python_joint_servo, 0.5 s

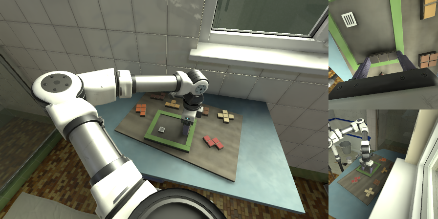R joints -61 106 94 123 79 79 37, 643 -1 50, 0 0 -100, 99 -12 0, 74. Torso joints 543. Base. Camera 248 17 555, 67 15 -73, 21 -98 0
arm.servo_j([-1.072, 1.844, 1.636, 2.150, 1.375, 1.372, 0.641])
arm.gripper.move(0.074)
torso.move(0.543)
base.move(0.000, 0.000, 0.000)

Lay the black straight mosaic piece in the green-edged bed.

arm.servo_j([-1.061, 1.842, 1.650, 2.146, 1.385, 1.370, 0.635])
arm.gripper.move(0.089)
